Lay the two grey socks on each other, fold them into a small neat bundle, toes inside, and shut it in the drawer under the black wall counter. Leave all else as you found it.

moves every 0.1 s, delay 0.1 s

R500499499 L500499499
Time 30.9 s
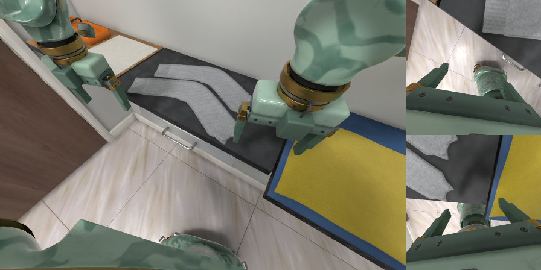C556 R533561285500600500597500475110e603509268 L437567319500600499597500476110e384491274 E514556

R500496499 L500496499e505489497
R500488498501500500500e499483493 L500488499501500500500e512471493
R500480498e497472489 L499479498e516460491
R500475498e497470488 L499474498e516459491
R499498500 L499498498e495505499
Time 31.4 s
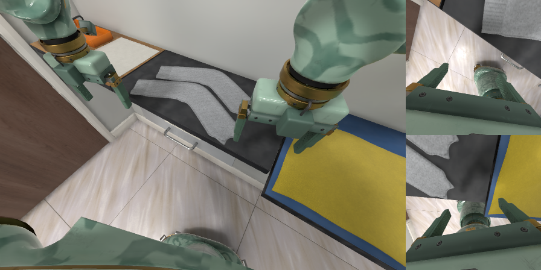C556 R533561285500600500597500475110e603508267 L438568321499600498597500476110e391483275 E514556

R499498498500500500500 Le487511496
hold
hold
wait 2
Re500505502
hold
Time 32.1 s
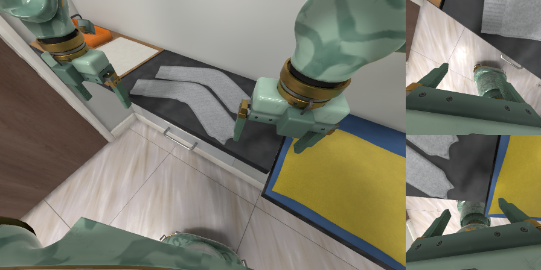C556 R533561285500600500597500475110e603508267 L438566320500600500597500476110e388486274 E514556

Re500508503
hold
hold
hold
hold
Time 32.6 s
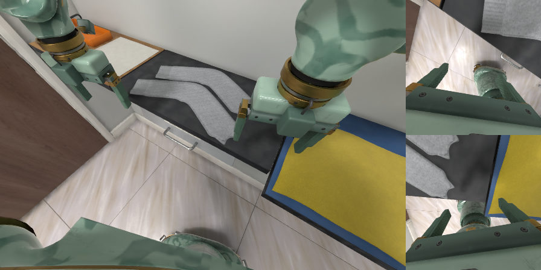C556 R533561285500600500597500475110e603510268 L438566320500600500597500476110e388486274 E514556

hold
B500504498
B500511495
B499519492
B499525489
B499531486
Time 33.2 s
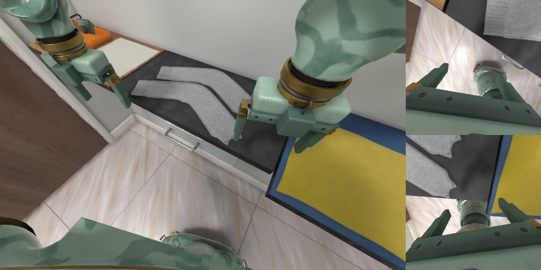C556 R533561285500600500597500475110e602510268 L437566320500600500597500476110e387485274 E514556

B499537483
B499543481
B499548479
B499552478
B499554476
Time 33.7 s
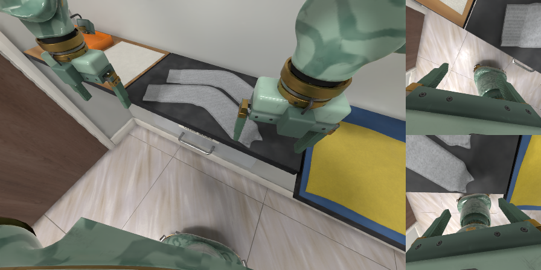C556 R533561285500600500597500475110e601510268 L438566320500600500597500476110e386485275 E514556

B498557475
B498558474
B499559474
B499559474
L500500500 B499558475
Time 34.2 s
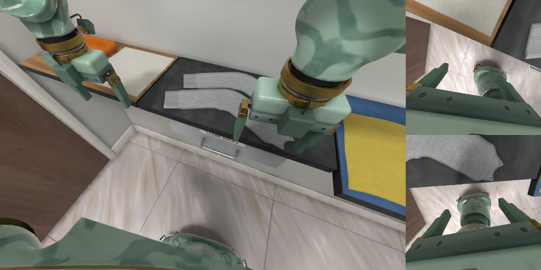C556 R533561285500600500597500475110e601510268 L438566320500600500597500476110e385486276 E514556

B499555476
B499552477
B499548478
B499543481
B499538483
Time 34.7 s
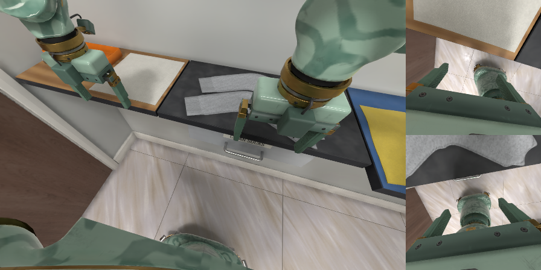C556 R533561285500600500597500475110e602510268 L438566320500600500597500476110e386486275 E514556

B499533486
B499527489
B499519491
B499512494
hold
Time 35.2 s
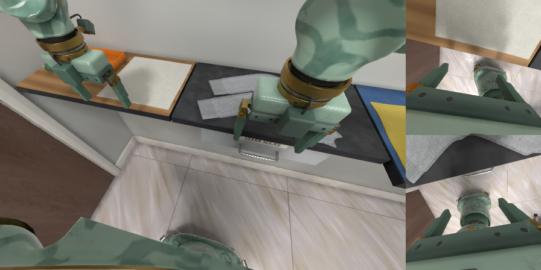C556 R533561285500600500597500475110e603510268 L438566320500600500597500476110e388486274 E514556

hold
hold
hold
hold
E499499
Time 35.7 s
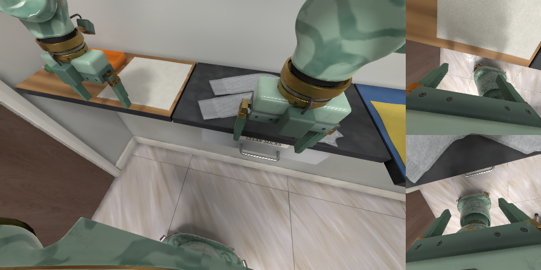C556 R533561285500600500597500475110e603510268 L437566320500600500597500476110e388486274 E514556

E483494
E457484
E430474
E421470
E433475
